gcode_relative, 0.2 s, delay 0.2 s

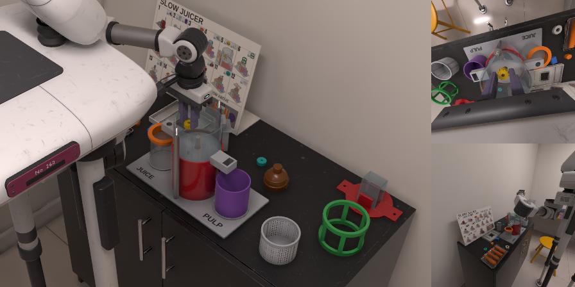R 530 -2 258, 0 0 -100, 0 100 0, 25. Base. Camera -380 -844 1267, 58 48 -66, 67 -74 5

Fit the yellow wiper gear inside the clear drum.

G91 G1 X0.5 Y-0.2 Z-24.5 A0.0 B0.0 C0.0 S21.2
